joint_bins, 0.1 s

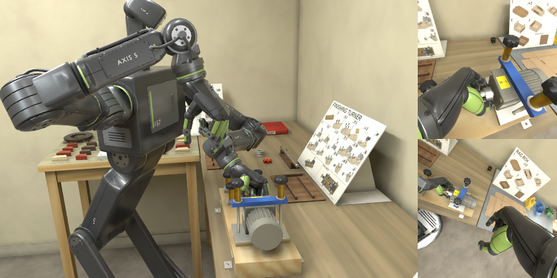R joints 127 68 -99 111 104 -94 27, 383 -298 1170, -32 -10 -94, 90 27 -34, 26, tips 15 18 124, 15 75 126, 7 44 74, -10 40 66, -22 39 60. L joints 53 13 -84 113 8 -92 135, 430 -86 914, 26 -58 -78, -86 -50 9, 19, tips 9 -23 124, 14 -70 125, 6 -45 62, -10 -43 56, -22 -42 51. Torso joints 450. Base. Camera 733 -950 1407, -43 85 -29, 90 44 -5

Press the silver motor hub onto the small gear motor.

128 128 128 128 128 128 128 70 128 128 128 128 128 128 128 128 128 128 128 128 128 128 128 128 127 128 127 128 129 128 13 128 128 128 128 128 128 128 128 128 128 128 128 128 128 128 128 128 128 128
